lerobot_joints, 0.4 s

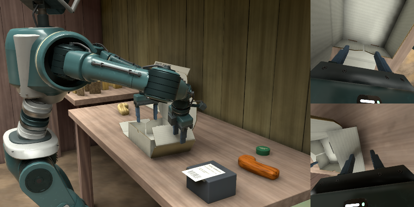R joints 76 57 -96 106 83 -54 52, 461 -198 102, 17 33 -93, -3 -94 -34, 47. L joints 83 30 -103 89 83 -72 -34, 485 126 85, 2 0 -100, -100 8 -2, 76. Torso joints 427. Base. Camera -193 -1217 543, 46 85 -25, 88 -48 -1
{"right_j1.pos": 75.8, "right_j2.pos": 57.0, "right_j3.pos": -95.9, "right_j4.pos": 105.7, "right_j5.pos": 83.1, "right_j6.pos": -53.8, "right_j7.pos": 52.0, "right_grip.pos": 42, "left_j1.pos": 82.6, "left_j2.pos": 29.9, "left_j3.pos": -103.3, "left_j4.pos": 88.9, "left_j5.pos": 82.9, "left_j6.pos": -72.3, "left_j7.pos": -34.0, "left_grip.pos": 69, "t1.pos": 427.3, "forward.pos": 0.0, "left.pos": 0.0, "turn_left.pos": 0.0}

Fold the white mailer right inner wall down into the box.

{"right_j1.pos": 74.9, "right_j2.pos": 53.3, "right_j3.pos": -96.0, "right_j4.pos": 108.8, "right_j5.pos": 72.6, "right_j6.pos": -51.6, "right_j7.pos": 61.9, "right_grip.pos": 62, "left_j1.pos": 81.3, "left_j2.pos": 29.6, "left_j3.pos": -103.9, "left_j4.pos": 87.8, "left_j5.pos": 82.8, "left_j6.pos": -71.5, "left_j7.pos": -34.8, "left_grip.pos": 70, "t1.pos": 426.4, "forward.pos": -0.1, "left.pos": -0.1, "turn_left.pos": 0.0}
